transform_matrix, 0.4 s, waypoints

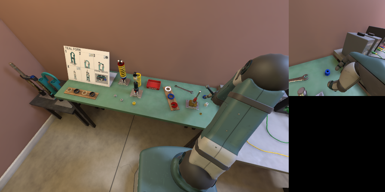R 542 -272 121, 45 19 -87, 41 -91 1, 24, tips 15 20 124, 15 74 125, 6 43 74. Base. Camera 14 176 798, 60 3 -80, 4 -100 0
matrix: 0.793 0.410 0.450 0.542 0.361 -0.912 0.195 -0.272 0.490 0.008 -0.872 0.121; gripper: 0.024; thumb: 0.015 0.020 0.124; index: 0.015 0.074 0.125; middle: 0.006 0.043 0.074
base: 0.000 0.000 0.000

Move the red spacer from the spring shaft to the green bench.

matrix: 0.760 0.487 0.431 0.516 0.423 -0.873 0.241 -0.204 0.493 -0.001 -0.870 0.127; middle: 0.006 0.044 0.075
